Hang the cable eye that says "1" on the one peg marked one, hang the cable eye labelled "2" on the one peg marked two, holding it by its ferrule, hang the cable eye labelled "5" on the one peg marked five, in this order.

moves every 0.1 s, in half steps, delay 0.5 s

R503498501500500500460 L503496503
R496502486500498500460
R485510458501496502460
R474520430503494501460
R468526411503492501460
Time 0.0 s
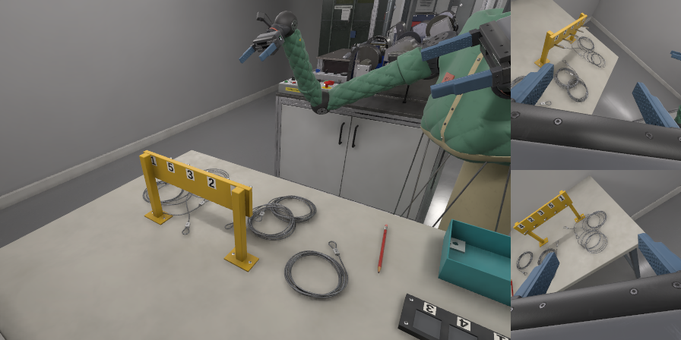C529 R494542519438549439438517576110e585609613 L572526374415539536524468592110e688601314

R466530403503490501460 L503498501
R464532400503488503477e473504422
R465532401503488503500 L503496503
R465534401503490503500
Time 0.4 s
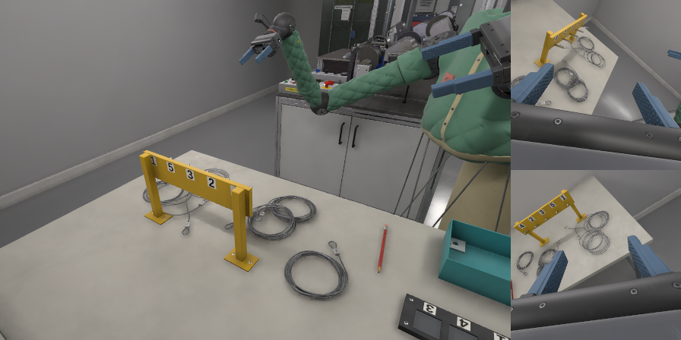C529 R491545511439549438436516575067e583609608 L572526374415539536524468592110e688601314

R464534404503490503500
R465536401503488501500
R466536403501488502500e481496421
R466540403502488504500e484498417
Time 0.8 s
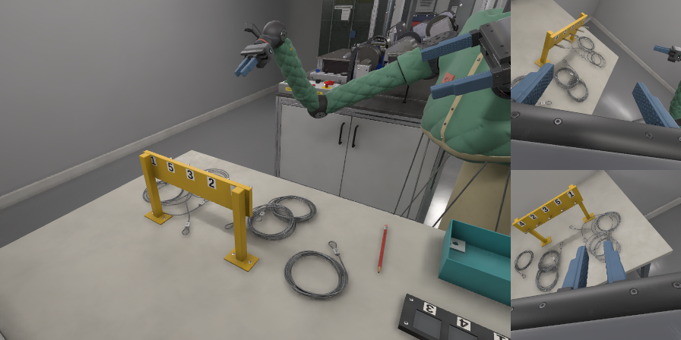C529 R483552490444551434430514570023e577609594 L572526374415539536524468592110e688601314

R465542406502488504500
R465542406503486503500
R469546409503486503500
R468548407503486505500
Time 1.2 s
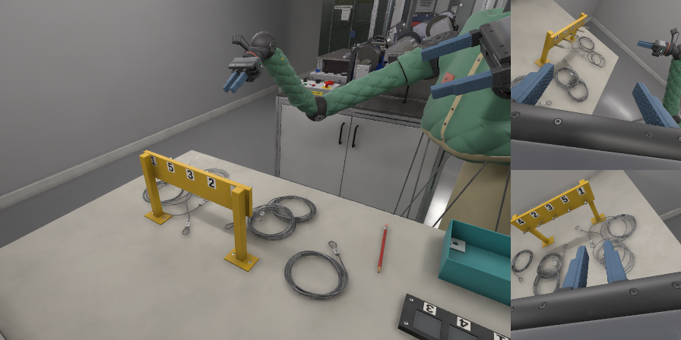C529 R476560470449552431424512564023e573608580 L572526374415539536524468592110e688601314

R469552409503486505500e492488416
R469554411502484504500e493484413
R472560412502482504500e494480410
R470562417503482505500e494476412
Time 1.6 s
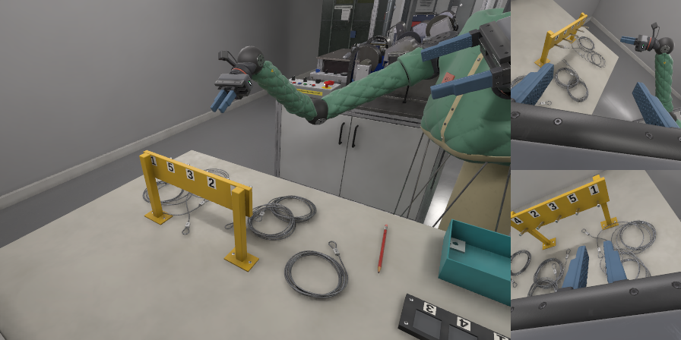C529 R468570449455552427418509557023e570605566 L572526374415539536524468592110e688601314

R475568421503482505500e496474411
R476576425503480505500e499472408
R480578434503480505500e502470409
R485582443501480506500
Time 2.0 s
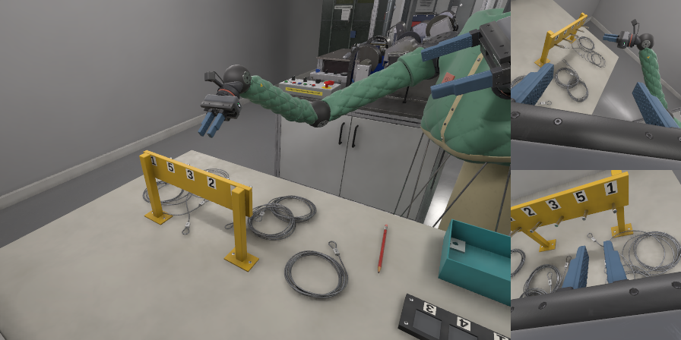C529 R461582430463553424412506547023e568603550 L572526374415539536524468592110e688601314

R490574459500486504500
R493564475
R496540486
R501516497
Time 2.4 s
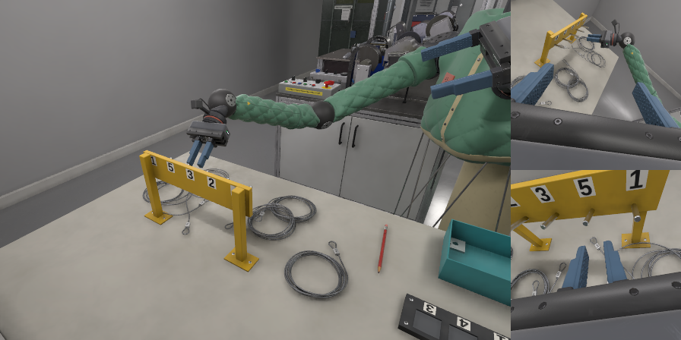C529 R456598414472553420406502534023e568598534 L572526374415539536524468592110e688600314

hold
hold
hold
hold
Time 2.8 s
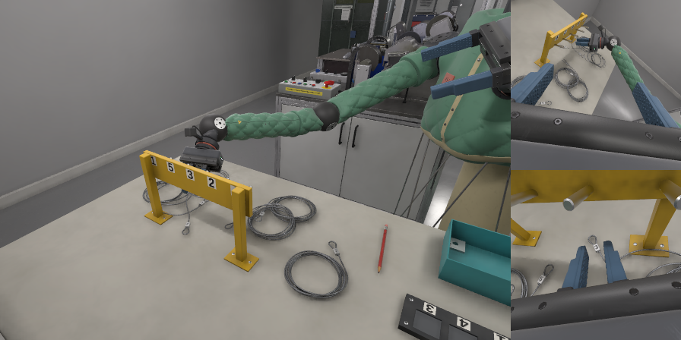C529 R454612407477553418404500527023e570596525 L572526374415539536524468592110e688600314

hold
R504492505
R505490506
hold
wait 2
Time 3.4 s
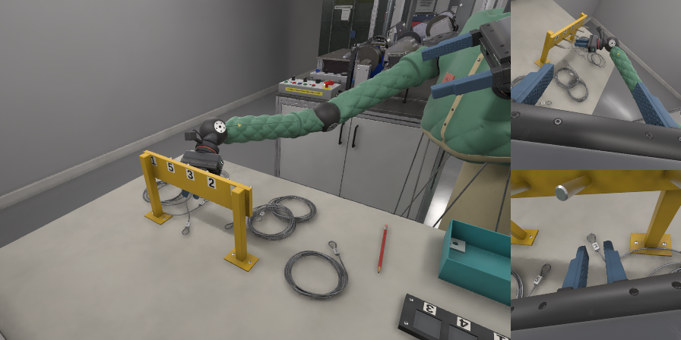C529 R454612406476553418404500528023e570597525 L572526374415539536524468592110e688600314

R499514494500500500496
R494532487
R494542483500498500500
R496542486
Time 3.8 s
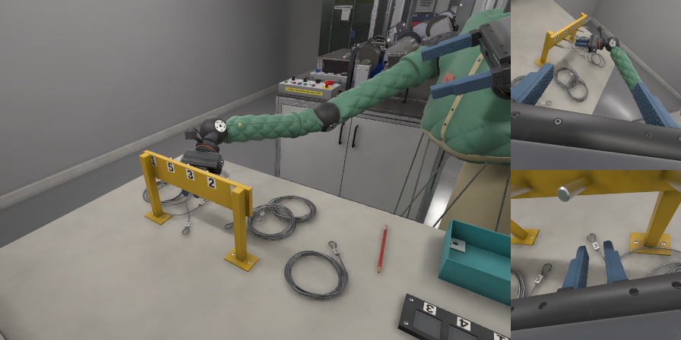C529 R454611407476553419404500528023e570597525 L572526374415539536524468592110e688600314

R499536487
R498530492500500500500
R500520496
R505514496
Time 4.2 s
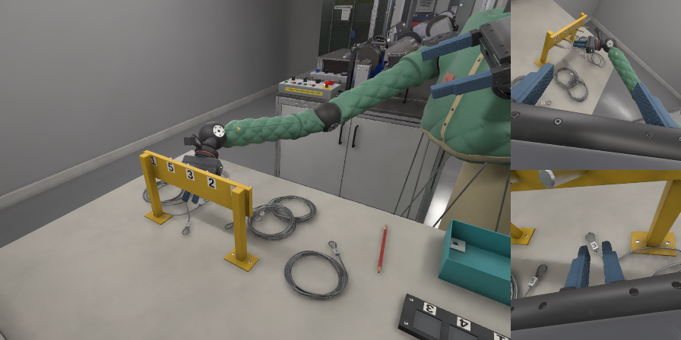C529 R453618404477553418404500527019e570595521 L572526374415539536524468592110e688600314

R504506500
hold
hold
R504496505500500500482 L502496504
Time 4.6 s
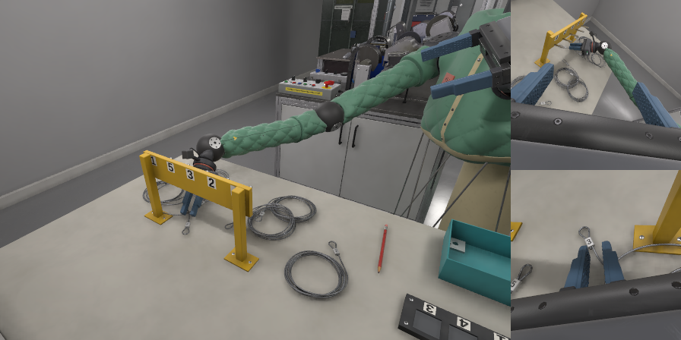C529 R452625402478553418404500526019e571593515 L572526374415539536524468592110e688600314

hold
hold
hold
hold
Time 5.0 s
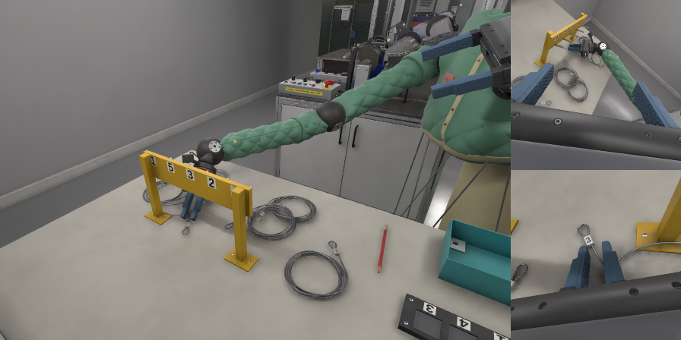C529 R452626401478553418404500526019e571592514 L572526374415539536524468592110e688600314

hold
R509480509
R516464515
R526456523500492500500
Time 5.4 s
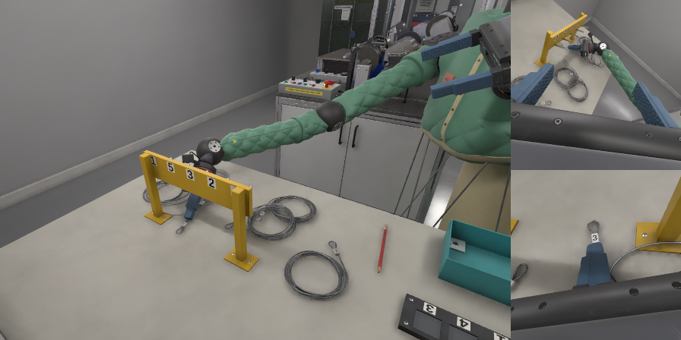C529 R452626401478553418404500526000e571592514 L572526374415539536524468592110e688600314

R538458524500486500500
R546468527503482501500e501514517
R551478529503480501500
R552488531502478499500
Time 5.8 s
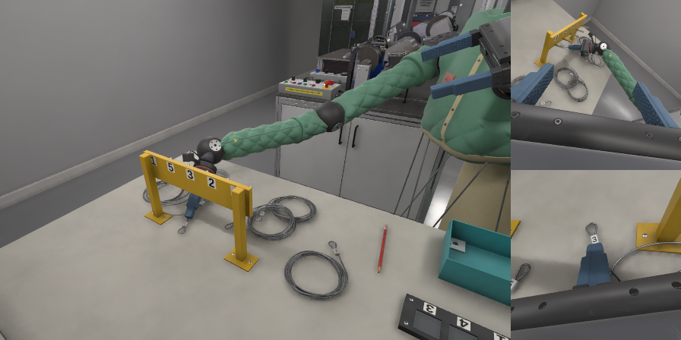C529 R453624402478553418404500527000e571595518 L572526374415539536524468592110e688600314

R550502532502480499500
R547516529502480499500
R540528524502480499500
R525534515502486499500
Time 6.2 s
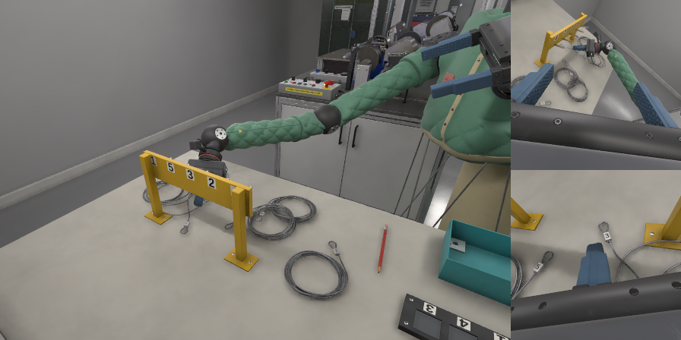C529 R461618408487554417401499515000e572601526 L572526374415539536524468592110e688600314

R513532509
R507520506500498500500
hold
hold
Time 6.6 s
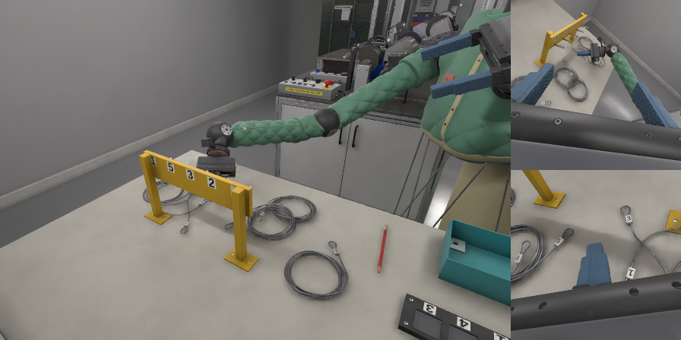C529 R470621413498556417400500502000e573607532 L572526374415539536524468592110e688600314

hold
R497474497498502501526
R489454494496506500500
R471446485494514501500
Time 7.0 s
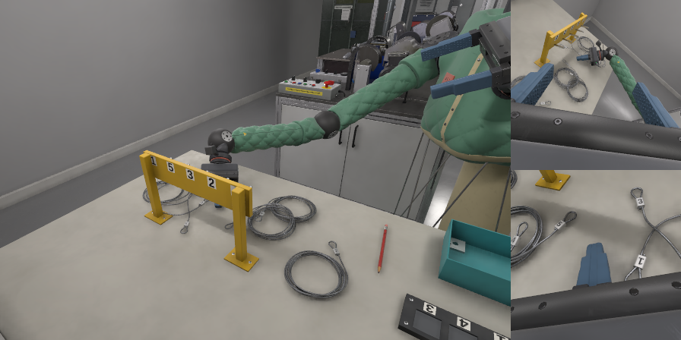C529 R471626414501556417400500499000e574608533 L572526374415539536524468592110e688600314

R456456476491518500500
R445472466491522500500
R442492465492522502500
R452504467492518502500
R469512475494512501500
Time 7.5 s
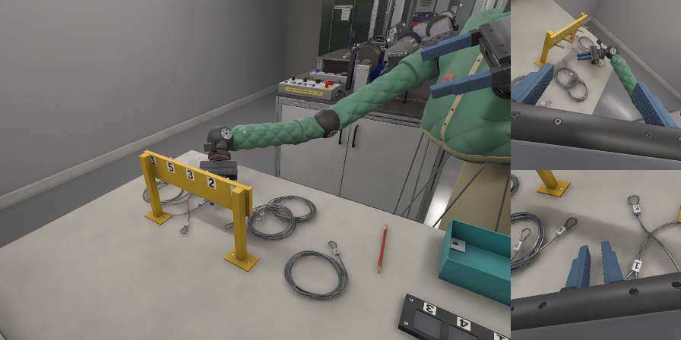C529 R469621413498555416400500502026e572606532 L572526374415539536524468592110e688600314

R485508487498506501500
R498500496
R502496504
hold
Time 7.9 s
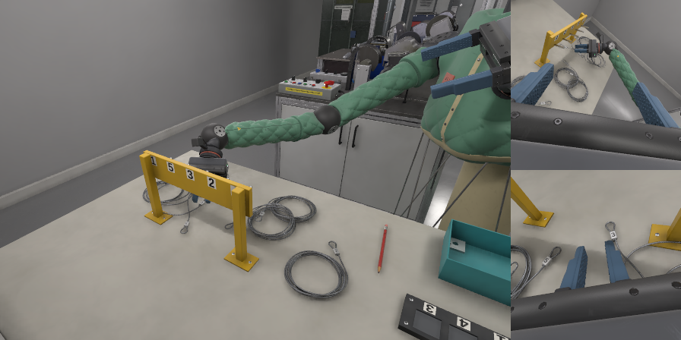C529 R458617406486550414401500516026e571597522 L572526374415539536524468592110e688600314

hold
R500502491498504501497
R494510478498508501497
R494516472498512501500
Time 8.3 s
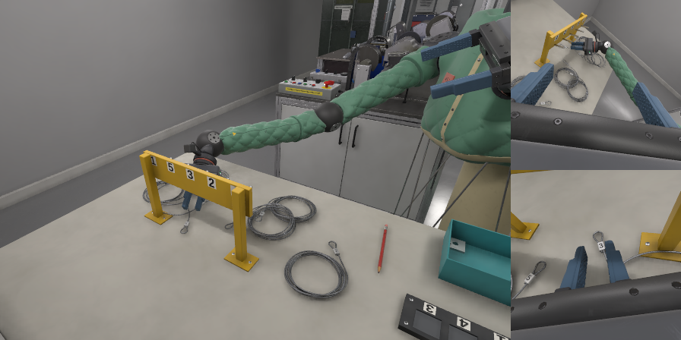C529 R454619403483548414402500519026e571594518 L572526374415539536524468592110e688600314

R493516475499514503500
R497518484499510503500 L503496503
R500514491
R504508500500502500500
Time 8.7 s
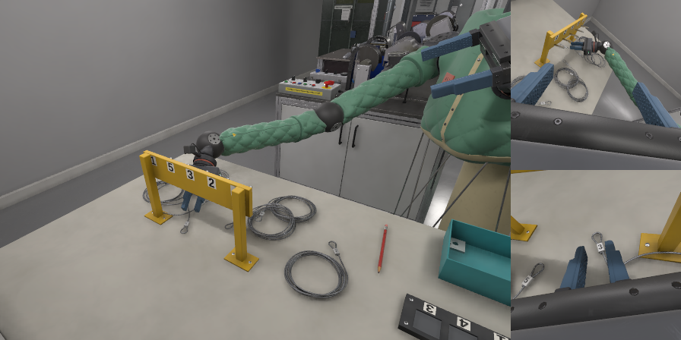C529 R453621400481548414402501522023e571593515 L572526374415539536524468592110e688600314

hold
hold
R504492505500500500477 L502496504
hold
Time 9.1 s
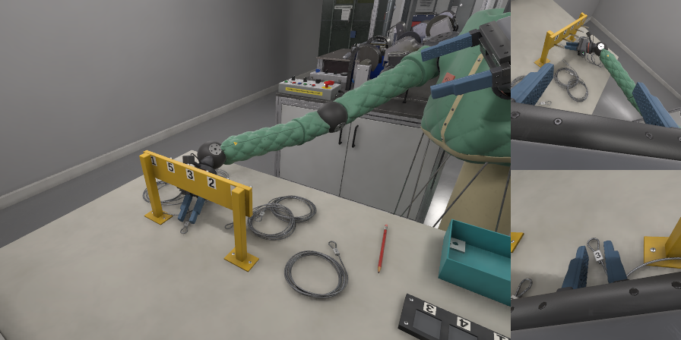C529 R451626396475547415404500528023e573591510 L572526374415539536524468592110e688600314

hold
hold
hold
hold
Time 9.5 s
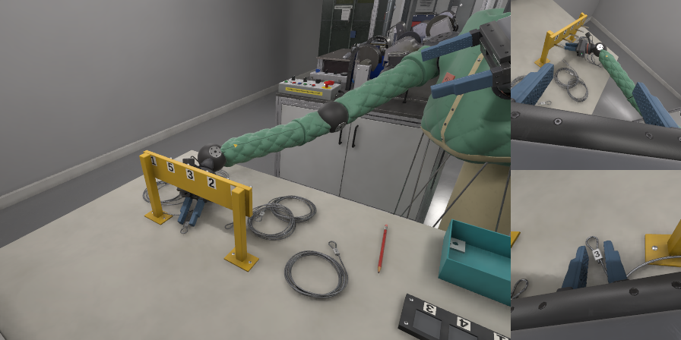C529 R451626395475547415404500528023e573591510 L572526374415539536524468592110e688600314

hold
hold
R510496507
hold
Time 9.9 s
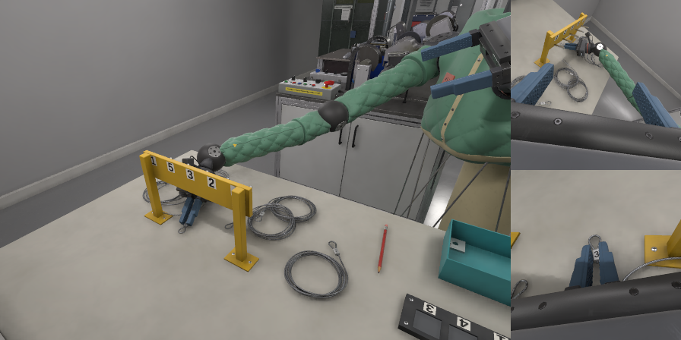C529 R451626395475547415404500528010e573590509 L572526374415539536524468592110e688600314

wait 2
R510484513 L503496501
R516470521e502518514
R522460529
R532456527498496501500
R539462526500488500500 L503496503
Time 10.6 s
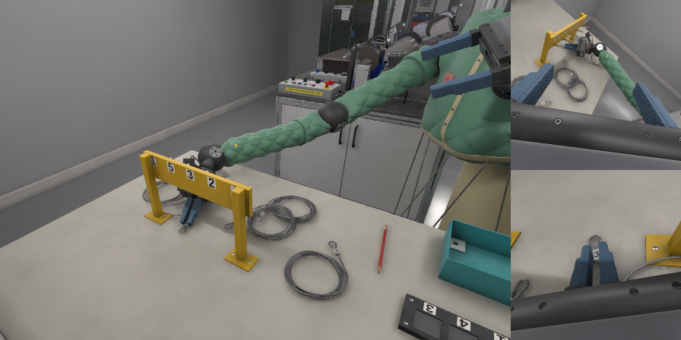C529 R452626395475547415404500528010e573592510 L572526374415539536524468592110e688600314

R544470524502482499500
R544478524502480499500
R544488524502480499500
R544500524502478499500
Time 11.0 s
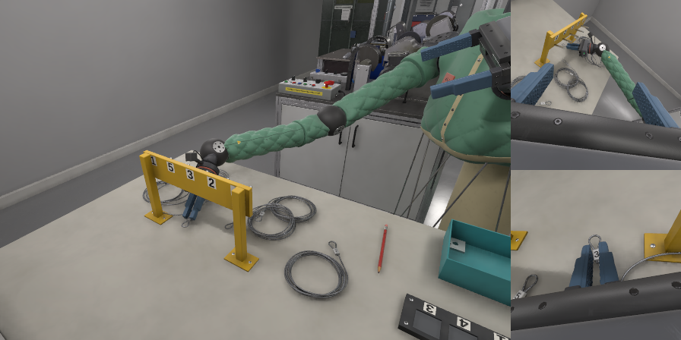C529 R455621399475547416404500528010e573600519 L572526374415539536524468592110e687600314

R541510521502480499500
R536520521502480499500
R531532519502480499500
R523536511
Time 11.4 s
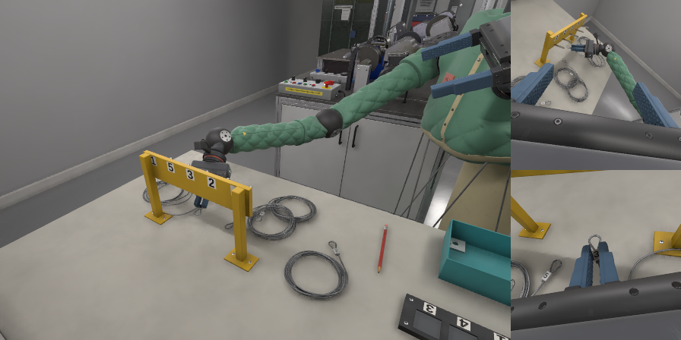C529 R463616404485548414401499517010e573605526 L572526374415539536524468592110e688600314

R512534508
R506520504
hold
hold
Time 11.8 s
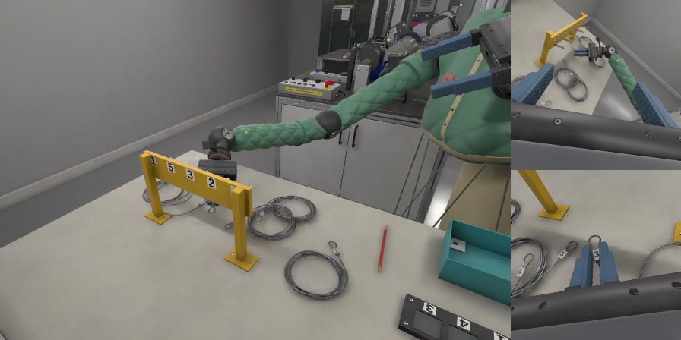C529 R470619407496550413400500505010e574607529 L572526374415539536524468592110e688600314

R503496501500500500520
hold
hold
hold
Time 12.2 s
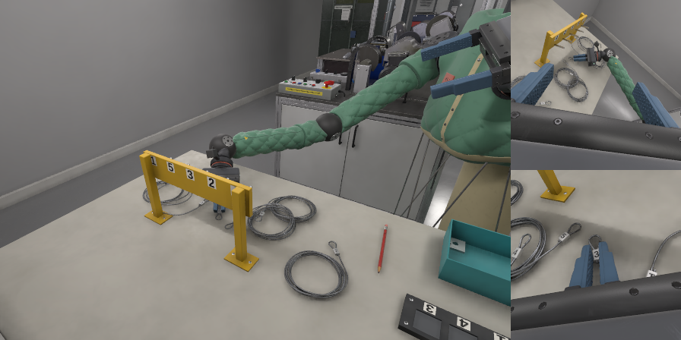C529 R472626409501550413400500499010e575610530 L572526374415539536524468592110e688600314

R502492504
R499474512e496486486
R495456518500502500500
R490452522502510499500
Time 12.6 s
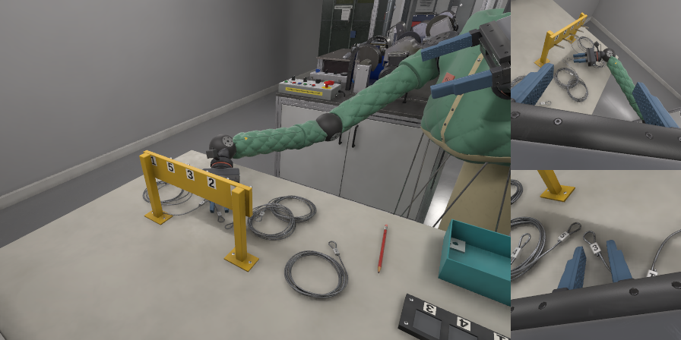C529 R472626409501550413400500499030e575610530 L572526374415539536524468592110e688600314

R485460525506520499500
R480466527508528498500
R477468526508530498500
R477474526509530496500
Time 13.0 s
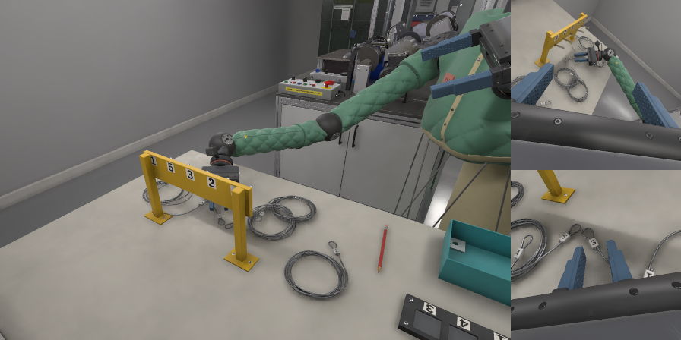C529 R472622410500550413400500500030e575609531 L572526374415539536524468592110e688600314

R479476525509530496500
R481480524508530498500
R481486524508528498500
R483490521508528498500e497492493
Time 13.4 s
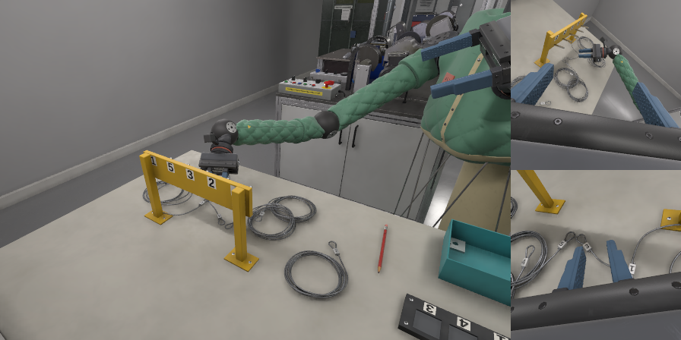C529 R467615415486554417401501517030e573609537 L572526374415539536524468592110e688600314

R486492517508528498500
R491500513508524498500
R493502510506518499500
R496500506
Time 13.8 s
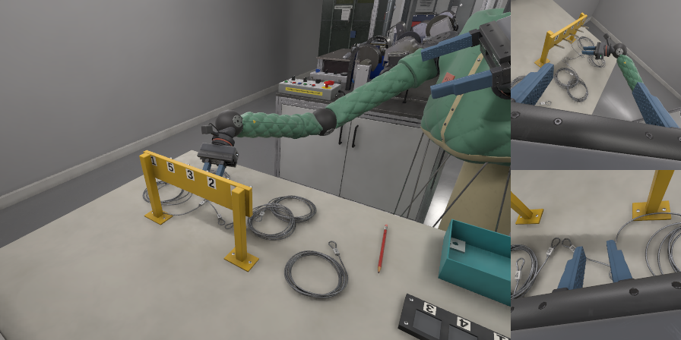C529 R463612420471560425407501537030e572608542 L572526374415539536524468592110e688600314

R500498504500504500500
hold
hold
hold
